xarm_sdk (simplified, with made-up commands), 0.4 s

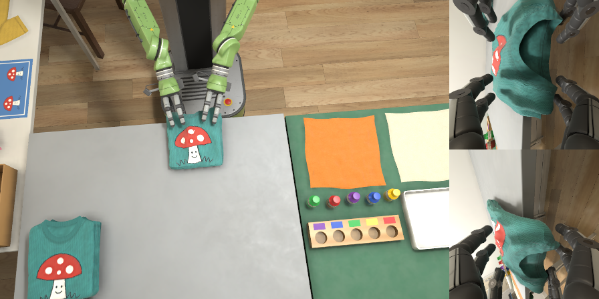R 456 -90 3, 83 18 -52, -53 0 -85, 105, tips 18 -60 146, 18 60 147, -18 61 147, -18 -61 147. L 455 19 4, 80 -33 -50, -53 0 -85, 105, tips 18 61 147, 18 -60 147, -18 -60 147, -18 61 147. Base. Camera 976 18 1179, -31 4 -95, 10 99 0
right.set_servo_cartesian([455.5, -90.4, 2.6, -121.6, 5.5, -81.5])
right.set_gripper_position(707)
right.move_thumb(18.4, -60.4, 146.2)
right.move_index(18.4, 60.5, 146.9)
right.move_middle(-18.4, 60.7, 146.7)
right.move_ring(-18.4, -60.8, 146.8)
left.set_servo_cartesian([455.5, 19.3, 4.2, -120.6, -9.9, -106.5])
left.set_gripper_position(706)
left.move_thumb(18.5, 60.7, 146.7)
left.move_index(18.4, -60.1, 146.8)
left.move_middle(-18.4, -60.2, 147.0)
left.move_ring(-18.4, 60.8, 147.1)
base.move(0.0, 0.0, 0.0)

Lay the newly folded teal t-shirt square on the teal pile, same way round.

right.set_servo_cartesian([472.3, -89.8, 3.0, -121.6, 5.5, -81.5])
right.move_thumb(18.4, -60.5, 146.2)
right.move_index(18.4, 60.4, 146.8)
right.move_middle(-18.4, 60.4, 146.5)
right.move_ring(-18.4, -61.2, 146.7)
left.set_servo_cartesian([473.2, 19.2, 4.5, -120.6, -9.9, -106.5])
left.set_gripper_position(707)
left.move_thumb(18.5, 60.8, 146.7)
left.move_index(18.4, -60.5, 146.7)
left.move_middle(-18.4, -60.6, 146.9)
left.move_ring(-18.4, 61.2, 147.0)
